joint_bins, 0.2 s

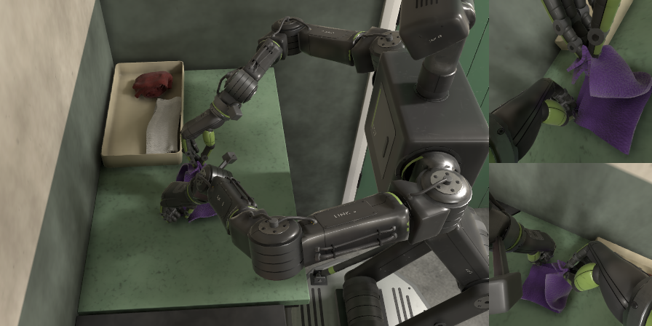R joints 70 43 -73 113 47 -65 75, 516 -78 967, 3 33 -94, 100 5 5, 0, tips 16 39 123, 22 52 125, 2 48 126, -12 47 122, -28 49 109. L joints 91 22 -113 90 54 -43 62, 553 12 877, 3 0 -100, -88 48 -2, 2, tips 15 -38 124, 21 -55 125, 4 -56 125, -12 -56 122, -28 -59 110. Torso joints 426. Base. Camera 402 836 1959, 0 -68 -74, -100 0 0

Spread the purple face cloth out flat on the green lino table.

129 128 127 128 129 128 128 0 128 128 128 128 128 128 128 128 128 128 128 128 128 128 128 134 128 125 130 134 129 127 10 128 128 128 128 127 129 128 128 128 128 128 128 128 128 128 127 128 128 128
